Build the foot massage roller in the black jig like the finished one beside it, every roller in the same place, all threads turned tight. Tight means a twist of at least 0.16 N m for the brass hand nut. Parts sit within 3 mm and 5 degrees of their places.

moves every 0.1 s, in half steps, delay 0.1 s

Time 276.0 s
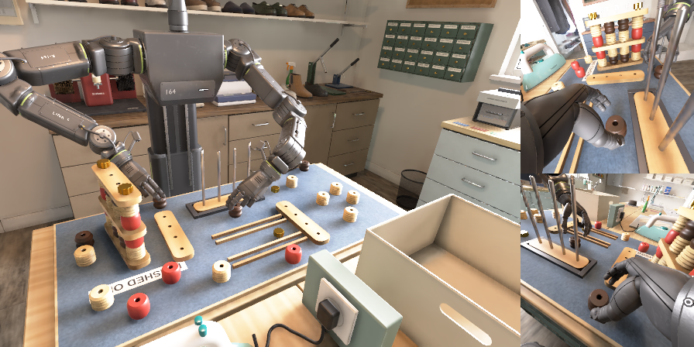C527 R431616441540587530560500420049t512508605i520572606m505570605r492534556l482533550e336539446 L490616433459587529557500582050t513492605i520428606m505430605r492466556l482467550e529571512

R505524508t500504500i500496500m500495500 L496524507t500497500i500504500m500505500
R502512504497500501500t500504500i500496500m500495500 L497512505498500499500t500497500i500504500m500505500
Rt500504500i500496500m500495500 Lt500497500i500504500m500505500
R501500503t500504500i500495500m500495500 L501500503t500496500i500505500m500505500
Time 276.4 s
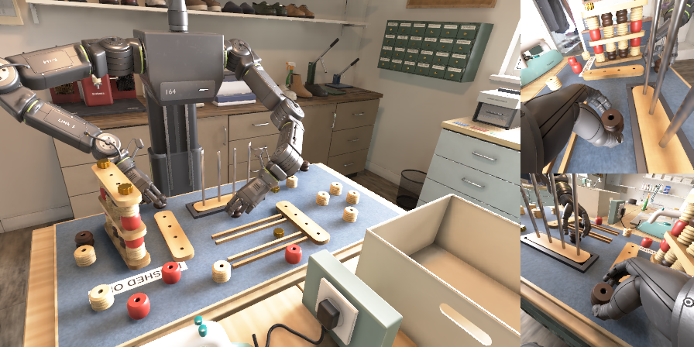C527 R431621441540587530560500420039t513513605i520567606m505563605r492534556l482533550e338541445 L489620434459587528557500582042t513489605i520433606m505437605r492466556l482467550e529573512

Rt500504500i500495500m500495500 Lt500496500i500505500m500505500
Rt500499500i500494500m500501500 Lt500495500i500506500m500505500
R501496503i500494500m500501500 L501496503t499500500i500506500m500499500
R501484503t500501500i500499500m500499500 L501482503i500506500
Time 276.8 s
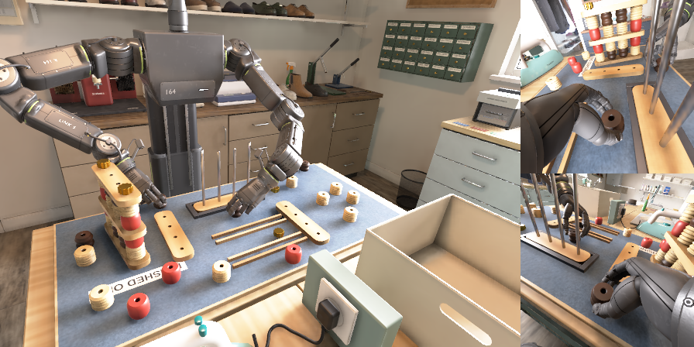C527 R431621441540587529560500420035t513514605i520562606m505561606r492534556l482533550e338541445 L489621434459587528557500582035t513487605i520438606m505440606r492466556l482467550e529573512

R501468503t501514498i500495499m500493499r500500499l500500499 L501462503t500492499i500503499m500504499e515482498
R500446504t502522496i499492498m500490497r500500497l501500498 L501432503t502479496i499507498m500510497r500500498l500500498
R500428504t501518496i499492498m500492497 L500408504t503478495i499508497m500510497l501500498
R501418503t501519495i499491497m500490496r500500497l501500498 L500384504t502477494i499510497m500511496r500500497l501500498
